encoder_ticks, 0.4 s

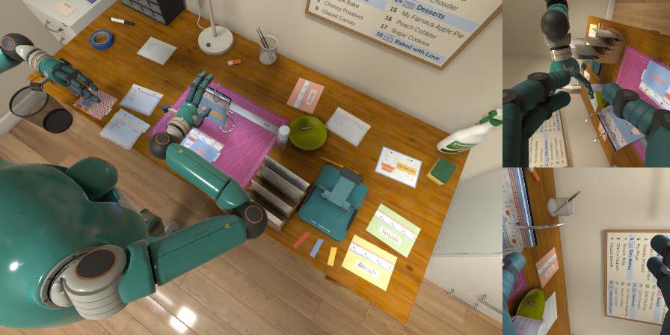R joints 64 45 -62 126 -2 -82 81, 540 -65 299, 95 15 -26, 26 1 97, 119, tips 0 -69 146, 12 68 147, -12 68 147. L joints 12 79 1 122 -34 57 119, 332 186 354, 6 -96 -28, -11 28 -96, 29, tips 0 24 145, 12 -23 146, -12 -23 147. Torso joints 484. Base. Camera 218 -458 948, 28 20 -94, 55 -83 -1
2773,2563,1346,3487,2021,1110,2973,119,0,-69,146,12,68,147,-12,68,147,2185,2952,2061,3441,1664,2692,3405,29,0,24,145,12,-23,146,-12,-23,147,484,0,0,2048

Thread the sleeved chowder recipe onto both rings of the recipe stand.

2564,2818,1415,3598,1874,1588,3089,119,0,-69,146,12,68,146,-12,68,146,2185,2952,2061,3442,1663,2692,3406,30,0,24,145,12,-23,146,-12,-23,147,484,0,0,2048
